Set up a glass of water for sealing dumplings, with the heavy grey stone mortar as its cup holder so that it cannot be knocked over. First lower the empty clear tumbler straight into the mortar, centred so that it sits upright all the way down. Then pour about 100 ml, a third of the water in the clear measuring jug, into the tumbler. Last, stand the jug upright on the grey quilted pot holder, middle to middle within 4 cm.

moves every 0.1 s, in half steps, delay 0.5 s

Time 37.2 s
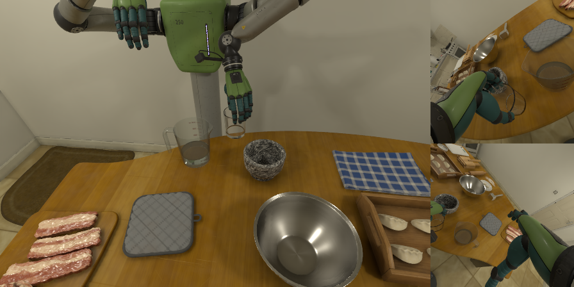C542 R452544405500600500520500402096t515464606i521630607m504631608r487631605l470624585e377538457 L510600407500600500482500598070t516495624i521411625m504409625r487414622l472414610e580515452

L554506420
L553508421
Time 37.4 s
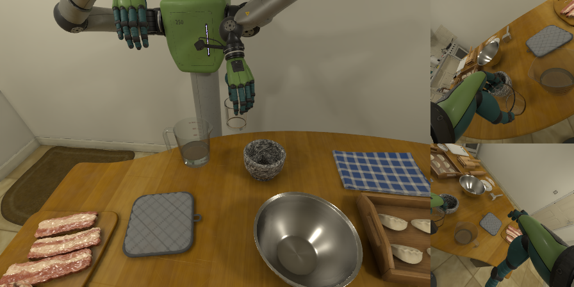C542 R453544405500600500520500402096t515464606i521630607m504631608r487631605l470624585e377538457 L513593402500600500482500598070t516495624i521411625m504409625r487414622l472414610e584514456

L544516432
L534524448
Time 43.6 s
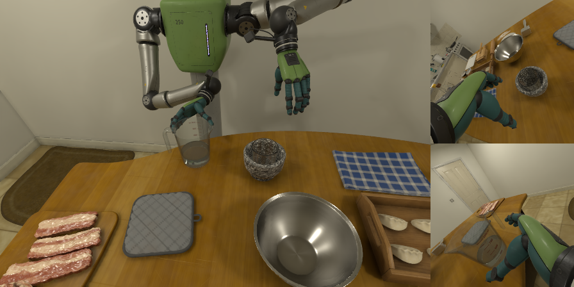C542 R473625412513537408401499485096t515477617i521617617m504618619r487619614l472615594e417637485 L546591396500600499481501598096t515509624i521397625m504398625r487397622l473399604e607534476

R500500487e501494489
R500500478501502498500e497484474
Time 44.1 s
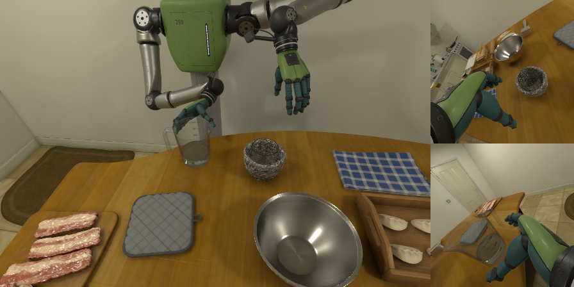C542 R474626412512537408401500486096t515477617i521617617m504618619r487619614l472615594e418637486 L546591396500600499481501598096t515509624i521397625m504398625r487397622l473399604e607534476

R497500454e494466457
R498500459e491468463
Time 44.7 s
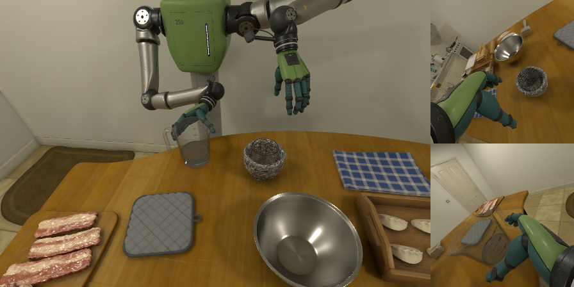C542 R474626400511538408401500488096t515477617i521617617m504618619r487619614l472615594e417629474 L546591396500600499481501598096t515509624i521397625m504398625r487397622l473399604e607534476

R500500496e497492492
hold
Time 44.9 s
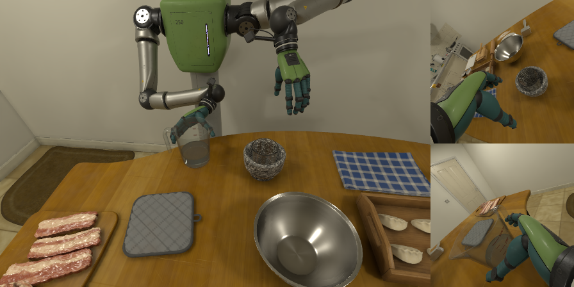C542 R474626397511538408401500488096t515477617i521617617m504618619r487619614l472615594e416626471 L546591396500600499481501598096t515509624i521397625m504398625r487397622l473399604e607534476

hold
hold
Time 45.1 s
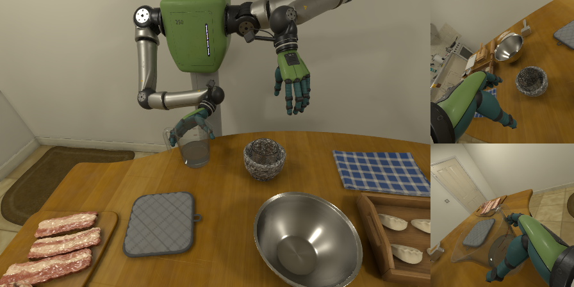C542 R474626394511538408401500488096t515477617i521617617m504618619r487619614l472615594e417625470 L546591396500600499481501598096t515509624i521397625m504398625r487397622l473399604e607534476

Ri500496503m500494503r500495503l500495504
hold
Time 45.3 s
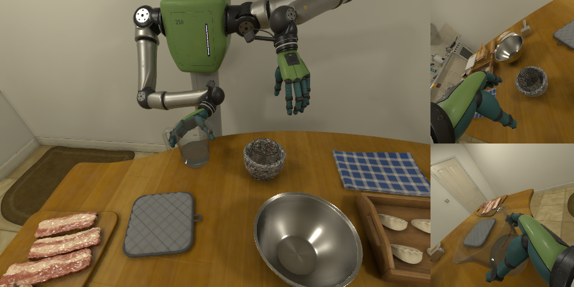C542 R474626393511538408401500488096t515477617i521617617m504618619r487619614l472615594e416624469 L546591396500600499481501598096t515509624i521397625m504398625r487397622l473399604e607534476

Ri500495503m500495503r500496503l500495504
Ri500494504m500496503r500496503l500495503
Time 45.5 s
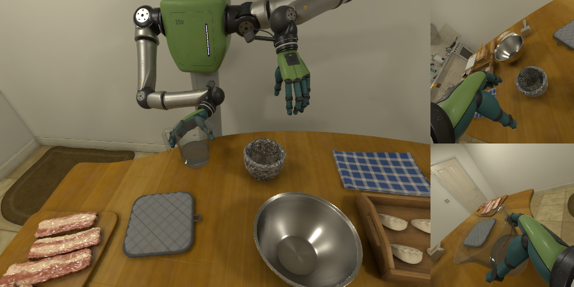C542 R474626393511538408401500488096t515477616i521617617m504618619r487619614l472615594e416624469 L546591396500600499481501598096t515509624i521397625m504398625r487397622l473399604e607534476

Ri500494503m500496503r500496503l500495503
Ri500493503m500495503r500495503l500496503
Ri500497501m500494501r500494502l500497502
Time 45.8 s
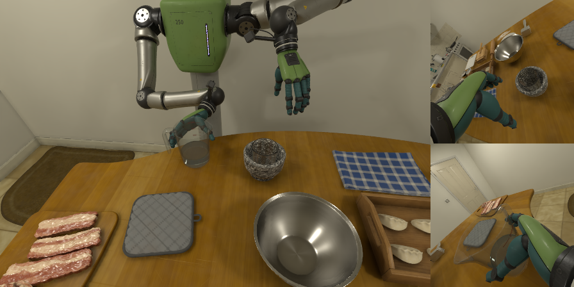C542 R474626393511538408401500488096t515477616i521614619m504614621r487615617l472611597e416624469 L546591396500600499481501598096t515509624i521397625m504398625r487397622l473399604e607534476

Rm500494501r500494501
Rm500495500r500495501l500498501
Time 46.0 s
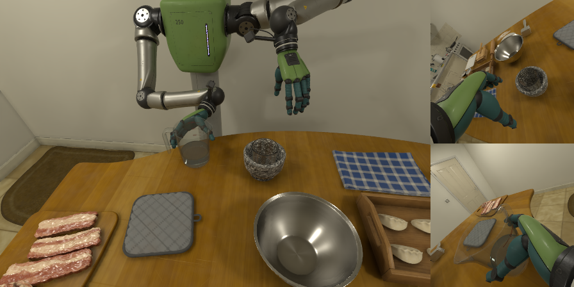C542 R474626393511538408401500488096t515477616i521612621m504612622r487614618l472609599e416624469 L546591396500600499481501598096t515509624i521397625m504398625r487397622l473399604e607534476

Rm500494500r500494500
Rm500495500r500494500
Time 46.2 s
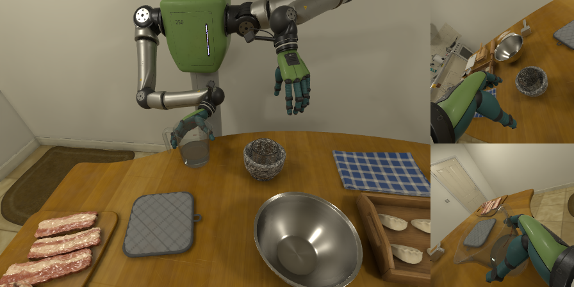C542 R474626394511538408401500488096t515476616i521609623m504609624r488611620l472606601e416624469 L546591396500600499481501598096t515509624i521397625m504398625r487397622l473399604e607534476

Rm500495500r500495500
Rt499500500m500495500r500494500
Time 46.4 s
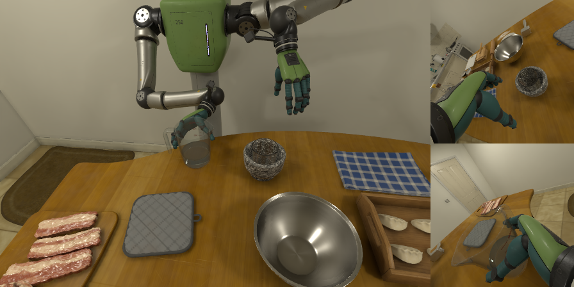C542 R474626393511538408401500488096t515476616i521608623m504605625r488607621l472604602e416624469 L546591396500600499481501598096t515509624i521397625m504398625r487397622l473399604e607534476

Rt500510504i500492502m500497500r500498500l501497502
Rt500523508i500486504m500494500l501495503
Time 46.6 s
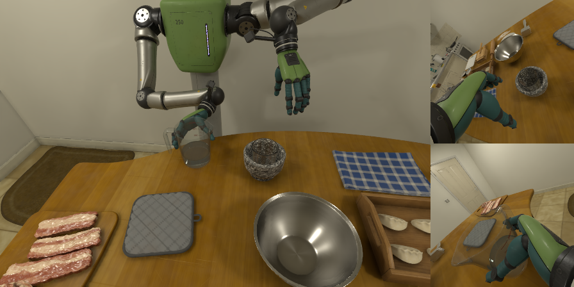C542 R474626394511538408401500488096t515476616i521608623m504601625r488603622l472603603e416624469 L546591396500600499481501598096t515509624i521397625m504398625r487397622l473399604e607534476

Rt501535511i500482505m500491501r500502500
Rr500501500
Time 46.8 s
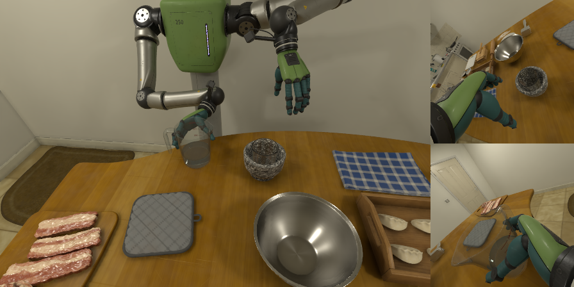C542 R474626393511538408401500488096t515475616i521608623m504599625r488599621l472603603e416624469 L546591396500600499481501598096t515509624i521397625m504398625r487397622l473399604e607534476

Rm500489500r500499500
Rt501531510i499480505m500487500r500493501
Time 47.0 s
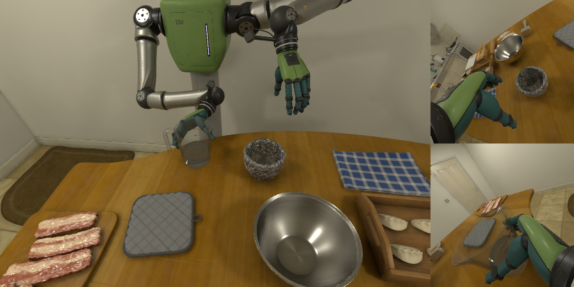C542 R474626393511538408401500488096t515473615i521608623m504599625r488596621l472603603e416624469 L546591396500600499481501598096t515509624i521397625m504398625r487397622l473399604e607534476

hold
hold
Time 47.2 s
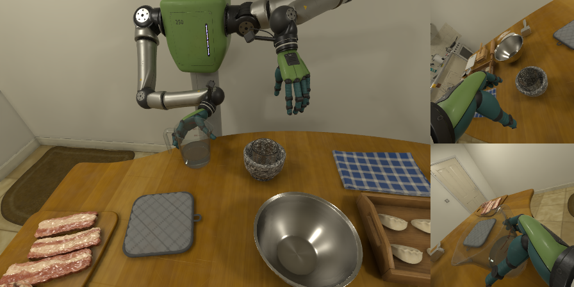C542 R474626394511538408401500488096t515473614i521607624m504599625r488597621l472599605e416624469 L546591396500600499481501598096t515509624i521397625m504398625r487397622l473399604e607534476

R499494497500498500500
R503486495500496500500
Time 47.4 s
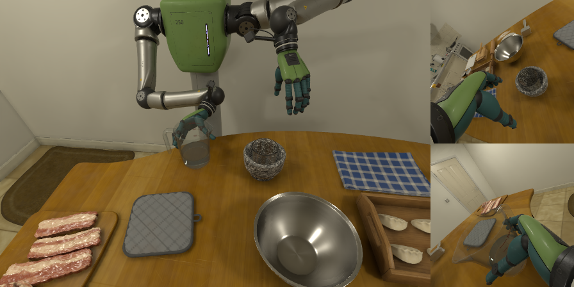C542 R474626394511538408401500488096t515476615i521608623m504602625r488599621l473598606e416624469 L546591396500600499481501598096t515509624i521397625m504398625r487397622l473399604e607534476

R505472489498492499500e489480481
R510458483498488499500i500480505m500485500
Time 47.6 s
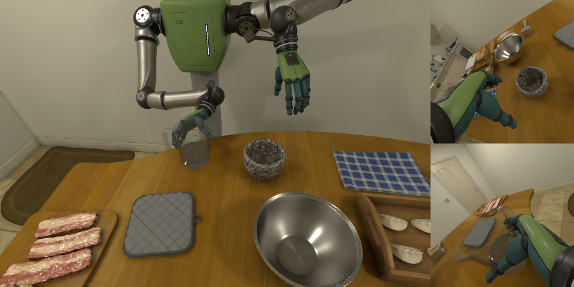C542 R474626393511538408401500488096t516477615i521608623m504602625r488599621l473598606e416624469 L546591396500600499481501598096t515509624i521397625m504398625r487397622l473399604e607534476

R513446473499482502500
R517444464498478504500e495490491
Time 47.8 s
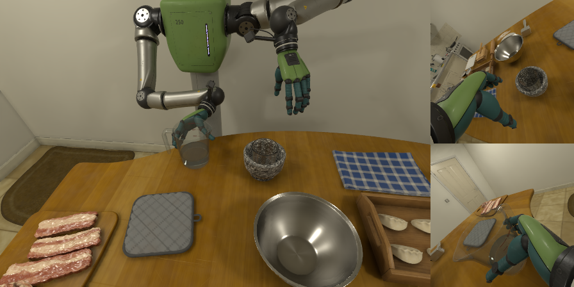C542 R474626393512539408401500487096t515477616i520608623m504602625r487599621l473598606e416624469 L546591396500600499481501598096t515509624i521397625m504398625r487397622l473399604e607534476

R522454453496472505500e497498496
R526470450496470509500
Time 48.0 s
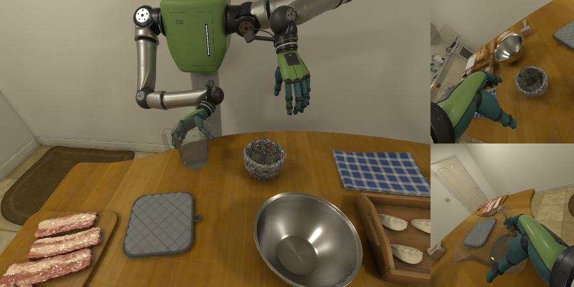C542 R474623392514538409401500485096t515477616i520608623m504602625r487599621l473598606e415622467 L546591396500600499481501598096t515509624i521397625m504398625r487397622l473399604e607534476

R528478447495470511500
R529484445495470511500
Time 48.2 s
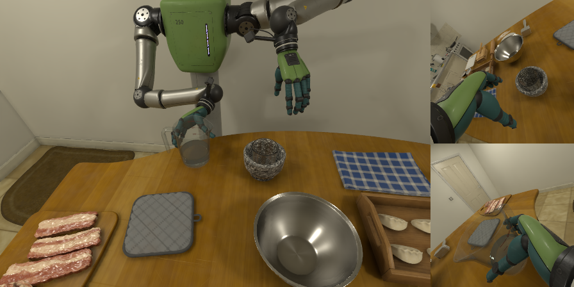C542 R475619390518538409402500481096t515477616i520607623m503602625r487599621l473598606e414620465 L546591396500600499481501598096t515509624i521397625m504398625r487397622l473399604e607534476

R529490445493470510500
R529490443493470510500e486468478
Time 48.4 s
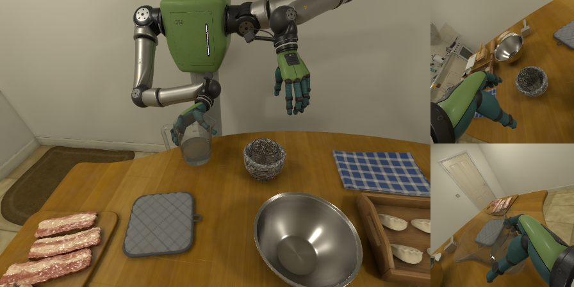C542 R479613384528538412405498469096t515477616i520607624m503602625r487599621l473598606e414619464 L546591396500600499481501598096t515509624i521397625m504398625r487397622l473399604e607534476

R529490443495470511500e488462474
R529488443495470511500
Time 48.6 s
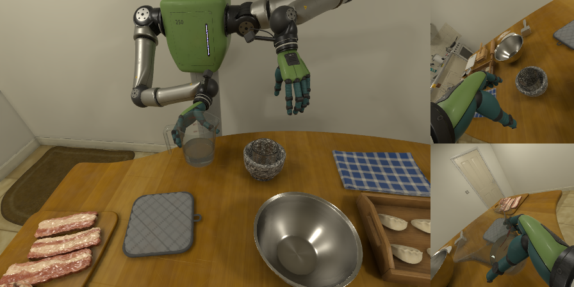C542 R481611380534538414408494461096t515477616i520607624m503602625r487599621l473598606e412617462 L546591396500600499481501598096t515509624i521397625m504398625r487397622l473399604e607534476

R529488443495468511500
R531488444495468511500
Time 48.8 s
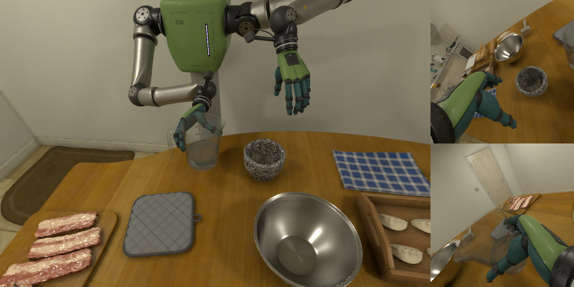C542 R485610374542538417413490451096t515477616i520607624m503602625r487599621l473598606e411614460 L546591396500600499481501598096t515509624i521397625m504398625r487397622l473399604e607534476

R530488446494470513500e505458476
R530488450491472514500e508446470
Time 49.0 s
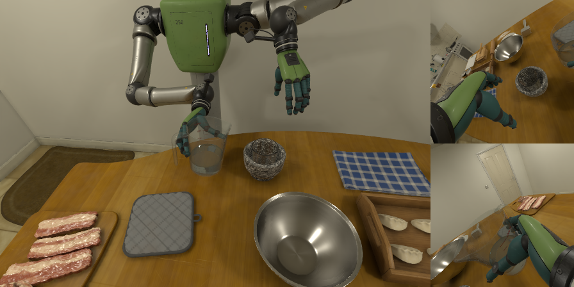C542 R489609368550537422420486442096t515477616i520607624m503602625r487599621l473598606e410610458 L546591395500600499481501598096t515509624i521397625m504398625r487397622l473399604e607534476

R530490461488476516500e509444471
R529490472484480519500e514448476
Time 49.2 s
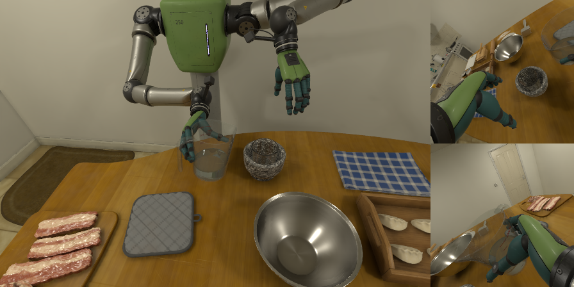C542 R492608362557538427428481434096t515477616i520607624m503602625r487599621l473598606e410607455 L546591396500600499481501598096t515509624i521397625m504398625r487397622l473399604e607534476

R528494489482486520500e516470485
R523496502481492522500
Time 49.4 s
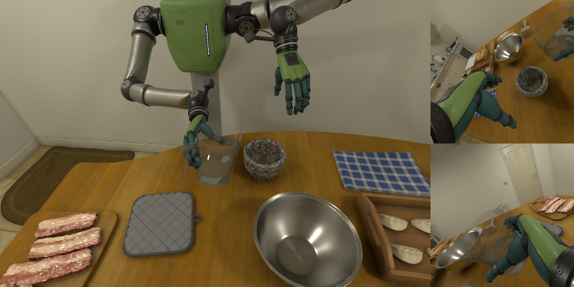C542 R496607356563539434437477426096t515477616i520607624m503602625r487599621l473598606e411602453 L546591396500600499481501598096t515509624i521397625m504398625r487397622l473399604e607534476

R521498512480496519500
R516498517481500516500
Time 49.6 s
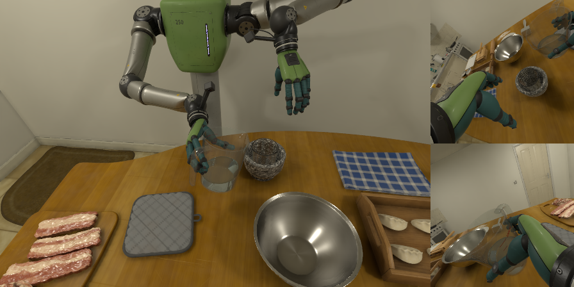C542 R500606352568541439446471421096t515477616i520607624m503602625r487599621l473598606e412596450 L546591395500600499481501598096t515509624i521397625m504398625r487397622l473399604e607534476

R511500514485500513500
R508496511489500510500
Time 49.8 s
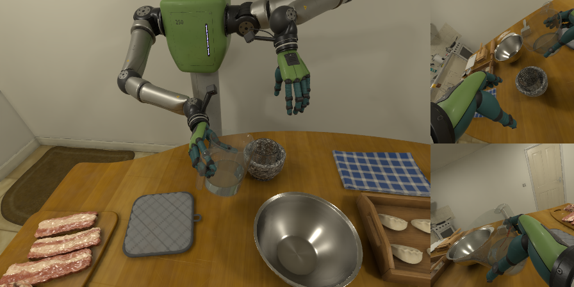C542 R503605349569542441454462420096t515477616i520607624m503602625r487599621l473598606e413593448 L546591395500600499481501598096t515509624i521397625m504398625r487397622l473399604e607534476

R505498507493500505500
R504498506496500505500
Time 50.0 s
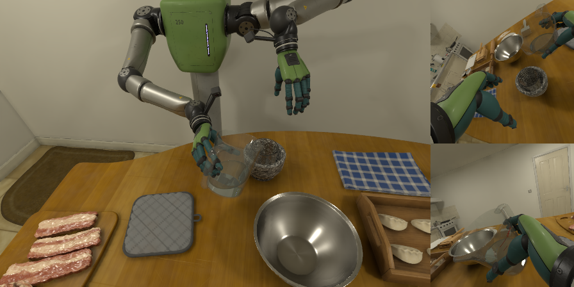C542 R505605350567543439459453422096t515477616i520607624m503602625r487599621l473598606e415593448 L546591396500600499481501598096t515509624i521397625m504398625r487397622l473399604e607534476

hold
hold
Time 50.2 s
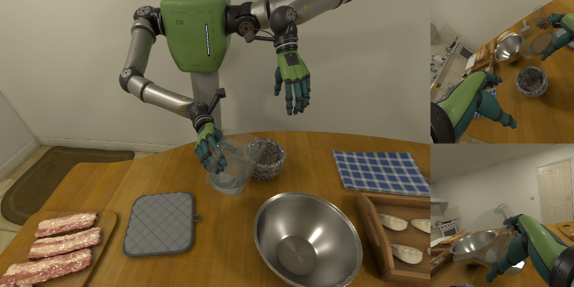C542 R507605352564542436462446425096t515477616i520607624m503602625r487599621l473598606e415594448 L546591396500600499481501598096t515509624i521397625m504398625r487397622l473399604e607534476

hold
R504498502494500504500
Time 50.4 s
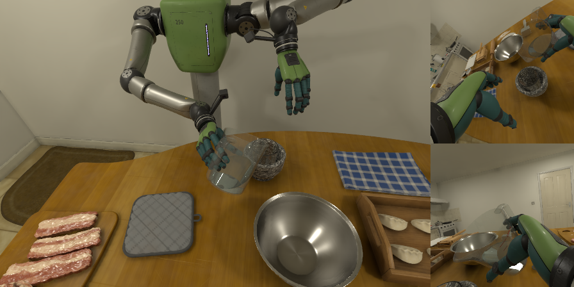C542 R508605352563542435464442427096t515477616i520607624m503602625r487599621l473598606e415594448 L546591395500600499481501598096t515509624i521397625m504398625r487397622l473399604e607534476

R507498503489500508500
R510496507485500513500e508494497
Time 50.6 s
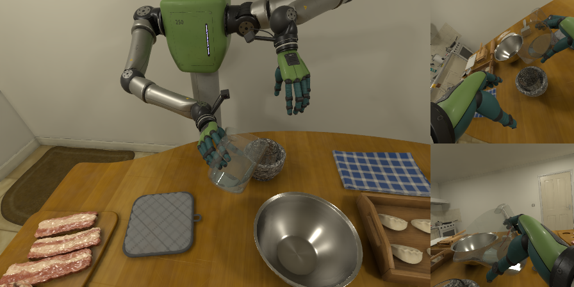C542 R508605353563542434465440428096t515477616i520607624m503602625r487599621l473598606e415594448 L546591396500600499481501598096t515509624i521397625m504398625r487397622l473399604e607534476

R510496507482500514500
R512494508482498514500
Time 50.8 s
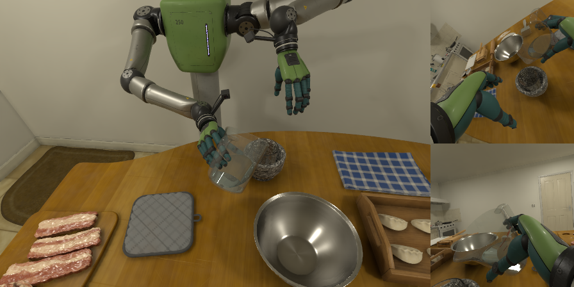C542 R508605353563542434465440428096t515477616i520607624m503602625r487599621l473598606e415594448 L546591396500600499481501598096t515509624i521397625m504398625r487397622l473399604e607534476

R512496508484498515500
R510496507484500515500t500529509i500482505
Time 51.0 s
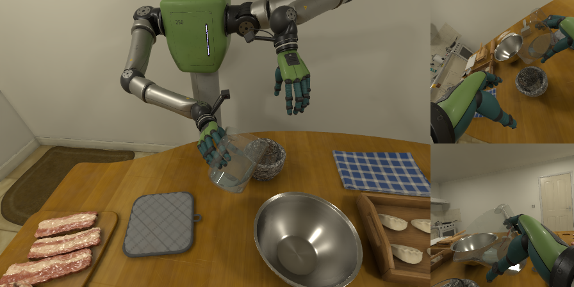C542 R509605353562542433466438430096t515477616i520607624m503602625r487599621l473598606e416594449 L546591396500600499481501598096t515509624i521397625m504398625r487397622l473399604e607534476

R508494506482500514500
R507494503485500513500
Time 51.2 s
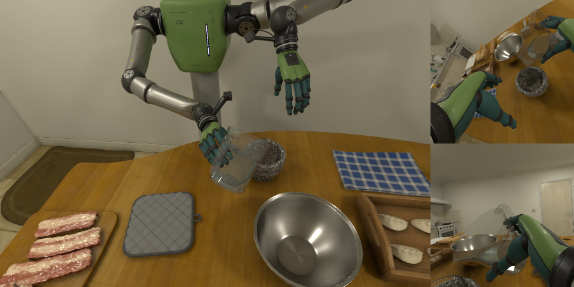C542 R510605353559541431469432434096t515477616i520607624m503602625r487599621l473598606e417594448 L546591396500600499481501598096t515509624i521397625m504398625r487397622l473399604e607534476

R505494503489500510500
R505492503489500508500e503508504
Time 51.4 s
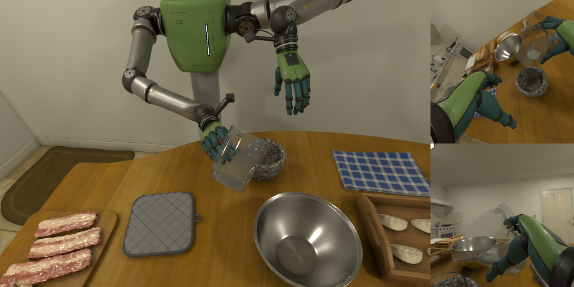C542 R511604354558539429473427438096t515477616i520607624m503602625r487599621l473598606e418594448 L546591395500600499481501598096t515509624i521397625m504398625r487397622l473399604e607534476

R503492504490500506500e502512505
R503492504492500507500e501506503
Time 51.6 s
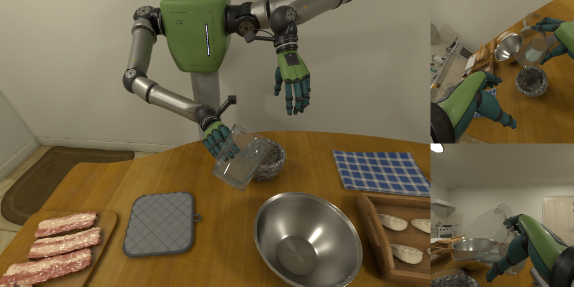C542 R512604355556538426477422442096t515477616i520608623m503602625r487599621l473598606e419594448 L546591396500600499481501598096t515509624i521397625m504398625r487397622l473399604e607534476

R501492503493500505500
R501492503493500505500
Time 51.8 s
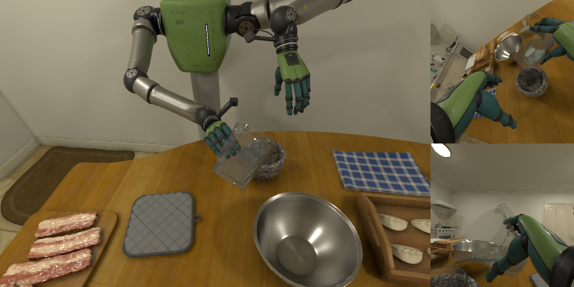C542 R512604355554537424481418447096t515477616i520609623m503602625r487599621l473598606e419594448 L546591396500600499481501598096t515509624i521397625m504398625r487397622l473399604e607534476

R501494503493500505500
R503494504495500506500t499529509i500479505r501493501
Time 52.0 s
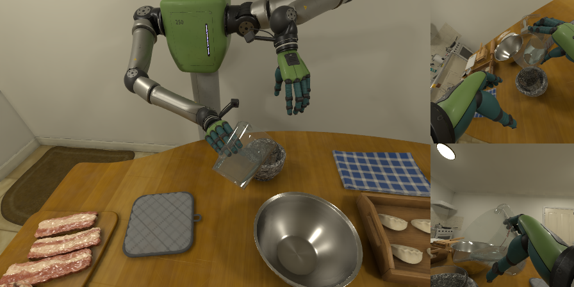C542 R513603355553535423483415450096t515477616i520609623m503602625r487599621l473598606e420595449 L546591396500600499481501598096t515509624i521397625m504398625r487397622l473399604e607534476

R503494504496500505500
R501494503496500503500
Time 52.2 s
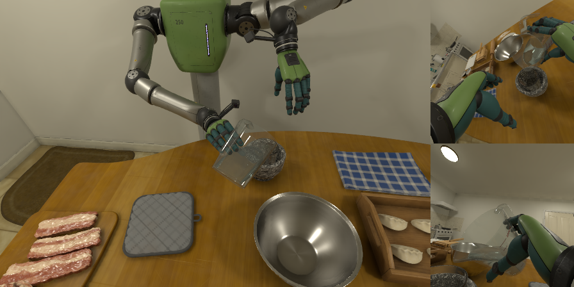C542 R513602355552535422486414452096t515477616i520609623m503602625r487599621l473598606e420595449 L546591396500600499481501598096t515509624i521397625m504398625r487397622l473399604e607534476

R501496503496498503500i501483504m501484500
hold
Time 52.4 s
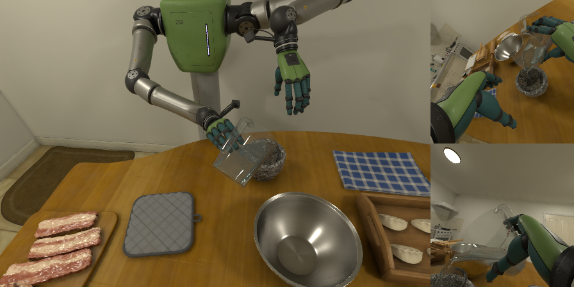C542 R513601356551534421487412454096t515477616i520609623m503602625r487599621l473598606e419595449 L546591396500600499481501598096t515509624i521397625m504398625r487397622l473399604e607534476

R500498500497500501500
hold
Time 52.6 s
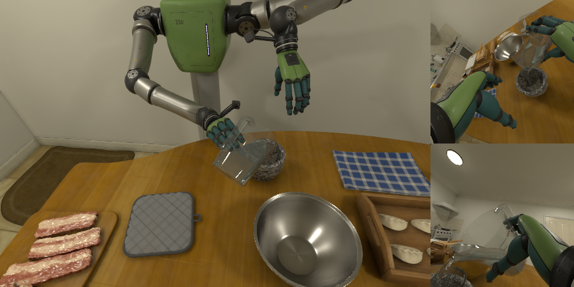C542 R513601356551533421489411456096t515477616i520607624m503602625r487599621l473598606e419595448 L546591396500600499481501598096t515509624i521397625m504398625r487397622l473399604e607534476

Rt502529509m500484500
hold
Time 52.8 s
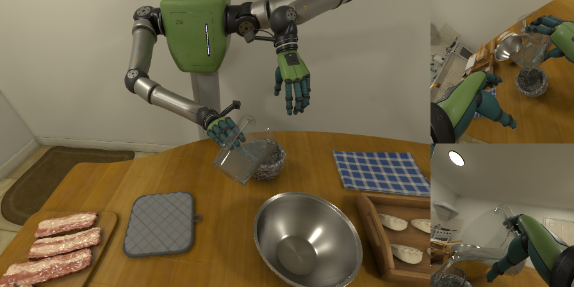C542 R514601356550533420490410457096t514477616i520606624m504602625r487599621l473598606e419594448 L546591396500600499481501598096t515509624i521397625m504398625r487397622l473399604e607534476

hold
hold
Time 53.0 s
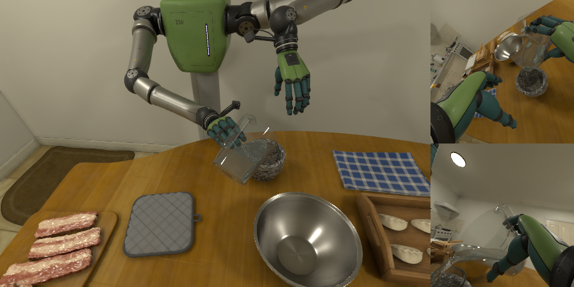C542 R514601356551533420491410457096t514477616i521606624m504602625r487599621l473598606e419594448 L546591396500600499481501598096t515509624i521397625m504398625r487397622l473399604e607534476

hold
hold
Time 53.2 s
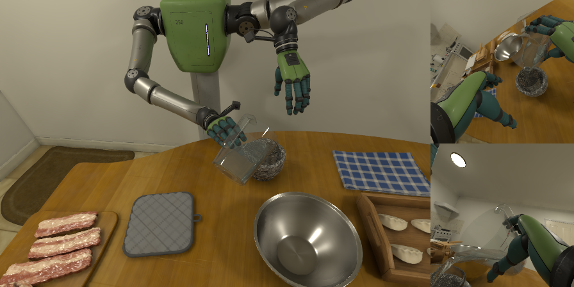C542 R514600356550532420491410458096t514477616i521606624m504602625r488599621l473598606e419594448 L546591396500600499481501598096t515509624i521397625m504398625r487397622l473399604e607534476

hold
hold
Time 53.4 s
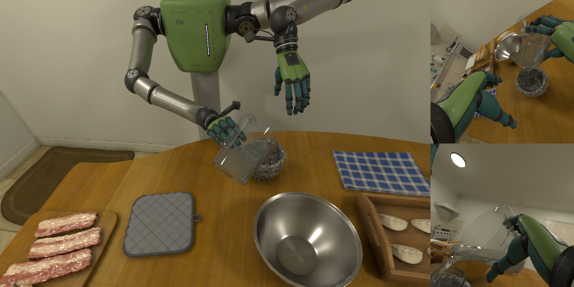C542 R514601356550532420491410458096t516477616i521606624m504603625r488599621l473598606e419594448 L546591396500600499481501598096t515509624i521397625m504398625r487397622l473399604e607534476

hold
hold
